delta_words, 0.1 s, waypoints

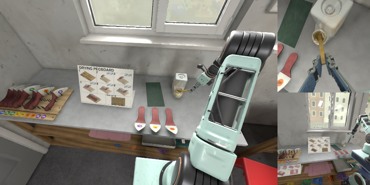R 395 620 567, -20 97 16, 77 5 63, 13. Base. Head 6 49. Camera 762, 0 75 66, 100 0 0

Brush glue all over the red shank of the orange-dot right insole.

R right 0 tipnear 1 close 3 B500500500 E499500
